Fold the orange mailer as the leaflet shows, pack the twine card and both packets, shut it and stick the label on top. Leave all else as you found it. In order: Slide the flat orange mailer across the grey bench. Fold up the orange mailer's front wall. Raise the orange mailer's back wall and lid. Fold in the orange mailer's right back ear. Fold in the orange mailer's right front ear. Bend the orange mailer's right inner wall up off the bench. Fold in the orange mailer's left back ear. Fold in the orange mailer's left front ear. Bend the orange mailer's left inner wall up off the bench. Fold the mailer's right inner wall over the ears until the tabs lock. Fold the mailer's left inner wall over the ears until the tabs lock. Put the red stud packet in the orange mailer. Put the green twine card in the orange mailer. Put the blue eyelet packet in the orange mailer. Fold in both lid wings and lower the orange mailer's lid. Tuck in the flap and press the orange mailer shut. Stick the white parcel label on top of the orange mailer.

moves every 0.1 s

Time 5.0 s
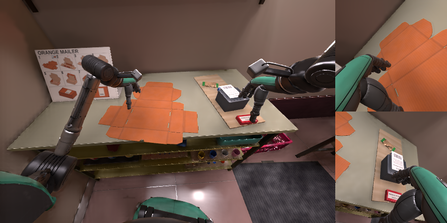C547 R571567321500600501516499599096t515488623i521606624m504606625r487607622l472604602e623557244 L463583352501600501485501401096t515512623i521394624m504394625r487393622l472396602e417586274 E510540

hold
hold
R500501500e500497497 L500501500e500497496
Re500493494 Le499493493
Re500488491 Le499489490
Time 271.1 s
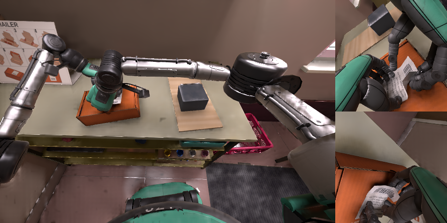C552 R445581331467558575453559434032t514523624i523571625m504570625r487566622l472567610e553538307 L442588342501600494402499479041t515482624i521424626m505427624r487425622l473423609e405567266 E493544

R499496495t500502500i497503497 Lt501498501i500495501m499495503
R500496493i496501499m500497500
R501495489t500502500i497499500 Li500498501
R502495486i498498500 Lm499494502
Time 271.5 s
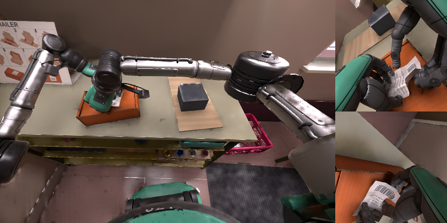C552 R446580328467558574453559434029t515526624i520571624m504568625r487568622l472569609e553538308 L442588342501600494402500478042t516480625i521421626m504426625r487425622l473423609e406567266 E493544

R501497489i499497500 Li500501500
Ri499498500 Li500502499
Ri499499501 Lt499499499i500503499m499495503
Ri500499501 Li500503499
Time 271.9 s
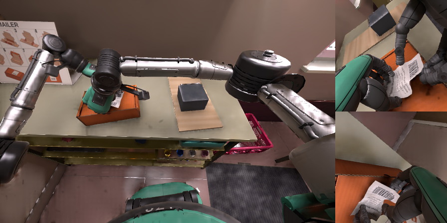C552 R446579326466558574453558433027t515526624i518568625m504568625r487568622l472569609e554537308 L442588342501600494402500478041t515480625i521423626m504425625r487425622l473423609e406567266 E493544

hold
Ri501499501 L499509500t500501500i500502500m499495503
L498503500
Ri501499501 L498496500
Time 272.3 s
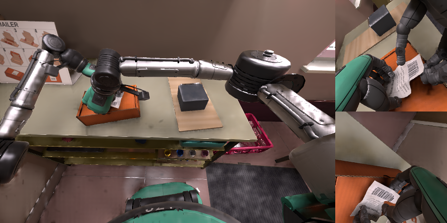C552 R446579326466558574454558433026t515526624i519568626m504568625r487568622l472569609e554537308 L442588342501600494402500478040t515480624i521426625m503424626r487425622l473423609e406567266 E493544

R501501504i501499500 L499489502m499495503
R503501506i502499500 L500484503m500497502
R505502508 L500485504m501503499
R505503510 L499489504m501505498
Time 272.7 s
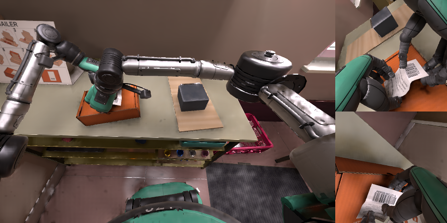C552 R447580328466558574454558433026t515526624i521567626m504568625r487568622l472569609e555537307 L442582343500600493402498478041t515480624i521426625m504422627r487425622l473423609e406565268 E493544

R504504512i501500500 L499494504m501504497
R503504511i501501500 L499496503
R502503507 Lm500501499
Ri500501499
